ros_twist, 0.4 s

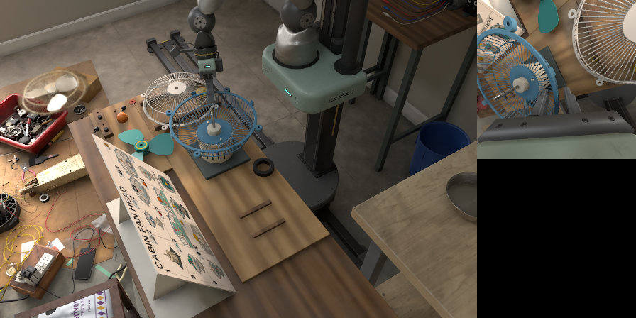R 413 100 967, 14 36 -92, -34 -86 -38, 30. Base. Camera 765 1011 1797, -28 -59 -76, -88 47 -4

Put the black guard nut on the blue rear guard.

twist: {linear: {x: -0.007, y: -0.019, z: 0.063}, angular: {x: 0.00, y: 0.00, z: -0.02}}
gripper: {position: 0.069}
cmd_vel: {linear: {x: 0.000, y: 0.000}, angular: {z: 0.000}}
